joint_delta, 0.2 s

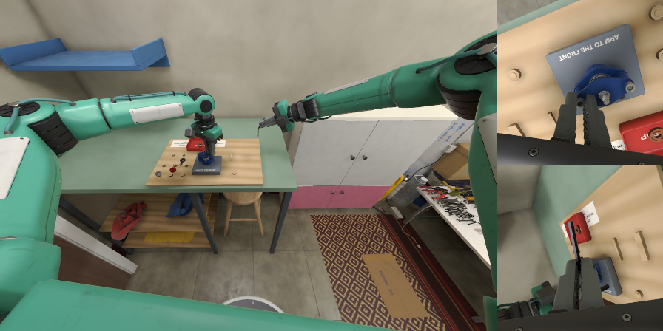R joints 117 11 -146 71 -141 -38 -15, 761 20 177, 21 84 -50, -11 -48 -87, 4. L joints 99 40 -101 90 96 -84 -154, 647 222 101, 0 0 -100, 41 91 0, 9. Torso joints 581. Camera 138 10 536, 71 8 -70, 11 -99 0

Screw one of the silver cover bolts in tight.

R500500500500500500501496 L509498489497508505796515
